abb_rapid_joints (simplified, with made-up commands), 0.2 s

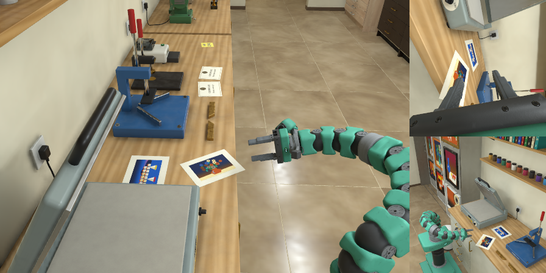R joints -18 4 30 24 20 21 -10, 487 234 134, 0 97 -23, 0 23 97, 59. Torso joints 109. Camera -496 352 863, 82 4 -57, 5 -100 0
MoveAbsJ [-18.0,3.6,30.2,24.2,20.3,21.3,-9.7], v10, fine, tool0;
g_MoveTo 58.8;
Set_torso [109.3];

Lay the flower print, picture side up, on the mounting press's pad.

MoveAbsJ [-16.0,6.0,29.7,23.1,23.7,23.1,-16.2], v300, fine, tool0;
